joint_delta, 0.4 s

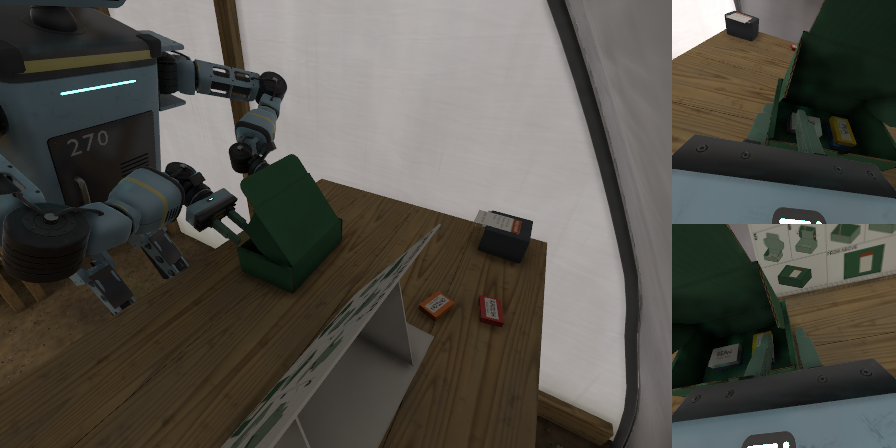R joints 83 13 -101 113 -2 -108 105, 474 -26 119, 89 -13 -43, -15 -99 -1, 32. L joints 93 51 -117 127 -19 -70 109, 501 194 115, 92 -14 -36, -15 -99 2, 32. Torso joints 463. Base. Camera 886 -494 544, -29 78 -56, 93 36 1

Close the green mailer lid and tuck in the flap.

R571576517607629541372500 L507522492511524521480500 T499
